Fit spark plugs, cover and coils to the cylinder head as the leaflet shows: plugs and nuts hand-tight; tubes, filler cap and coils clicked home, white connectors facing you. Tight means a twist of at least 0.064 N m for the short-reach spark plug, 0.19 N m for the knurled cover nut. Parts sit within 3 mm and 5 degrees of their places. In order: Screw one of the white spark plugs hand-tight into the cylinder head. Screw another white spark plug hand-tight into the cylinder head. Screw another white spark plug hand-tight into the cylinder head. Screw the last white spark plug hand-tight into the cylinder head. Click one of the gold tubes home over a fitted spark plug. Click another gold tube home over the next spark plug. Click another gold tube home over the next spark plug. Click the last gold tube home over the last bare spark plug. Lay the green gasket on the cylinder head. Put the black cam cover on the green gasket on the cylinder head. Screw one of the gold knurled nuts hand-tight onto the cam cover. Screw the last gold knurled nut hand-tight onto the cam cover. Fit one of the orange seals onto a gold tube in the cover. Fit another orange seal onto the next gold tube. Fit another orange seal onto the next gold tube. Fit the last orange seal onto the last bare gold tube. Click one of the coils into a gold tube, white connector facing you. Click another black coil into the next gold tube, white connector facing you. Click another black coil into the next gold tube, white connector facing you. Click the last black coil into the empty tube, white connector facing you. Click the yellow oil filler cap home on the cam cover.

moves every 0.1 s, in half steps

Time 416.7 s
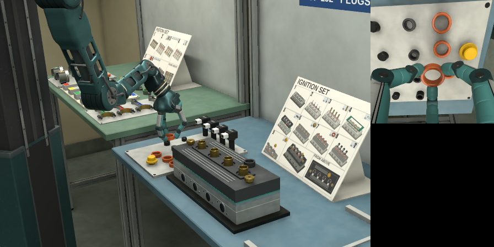C519 R479655680499600501401499511032t500477652i521512652m478513652e431601625

R564446399497514500500
R563448397497514500500
R564448396499516499500
R563448394499516499500
R560456395499514499500
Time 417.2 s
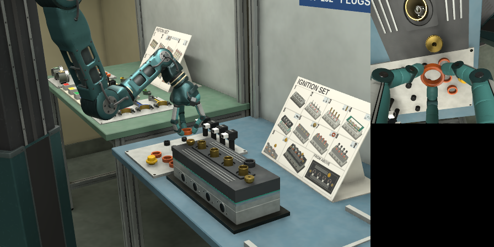C519 R494642653500600500403500524032t500477652i521512652m478513652e433604613

R561470396499514499500
R552488409499514499500
R539504432500512500500
R521512460
R509508484499504499500
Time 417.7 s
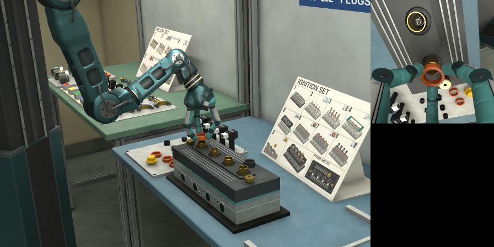C519 R504641635500600501405499532032t500477652i521512652m478513652e435604608

hold
hold
hold
hold
R501508499499500501500
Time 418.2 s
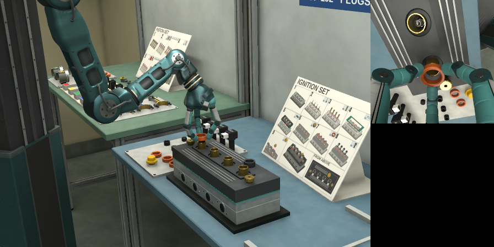C519 R504641635500600500406500533032t500477652i521512652m478513652e435604608

R501516499497500503500
R501520499
R500518500
hold
hold
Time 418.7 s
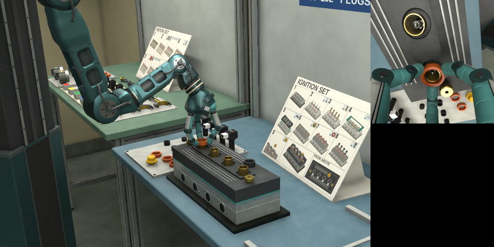C519 R504645635499600499406499533032t500477652i521512652m478513652e435604608

hold
R500512500
R500520503
R499516501
R500506500
hold
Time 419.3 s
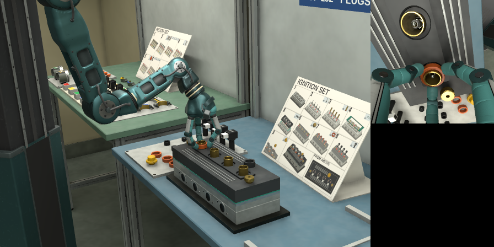C519 R504647635499600499406499533032t500477652i521512652m478513652e434604607

hold
R500498500t500508497i490494496m510494496
R500496500t500499500i499500500m501500500
Ri501500500m499500500
Rt500499500i501501500m499501500
Rt500498500i501501500m499501500
